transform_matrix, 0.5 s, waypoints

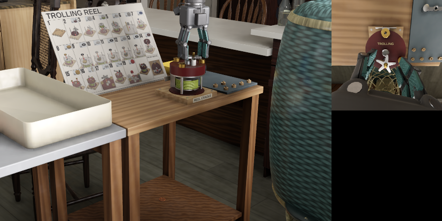R 567 -97 148, 1 0 -100, -37 -93 0, 61. Camera -363 1101 473, 62 -71 -33, -75 -66 1
matrix: 0.928 -0.373 0.009 0.567 -0.373 -0.928 -0.001 -0.097 0.008 -0.002 -1.000 0.148; gripper: 0.061

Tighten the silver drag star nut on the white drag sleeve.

matrix: 0.702 0.712 0.006 0.566 0.712 -0.702 -0.007 -0.090 -0.001 0.009 -1.000 0.147
